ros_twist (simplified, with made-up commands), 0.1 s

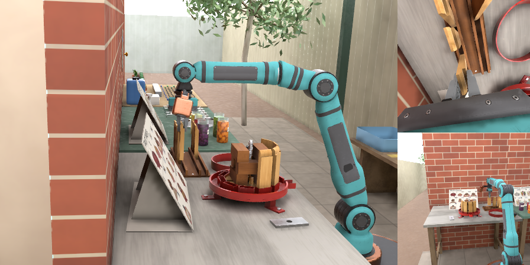R 815 -84 174, 0 0 -100, -99 12 0, 15. Camera 1168 1720 594, -22 -95 -23, -98 22 4

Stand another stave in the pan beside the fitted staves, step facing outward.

twist: {linear: {x: -0.029, y: 0.240, z: 0.079}, angular: {x: 0.00, y: 0.01, z: -0.98}}
gripper: {position: 0.000}
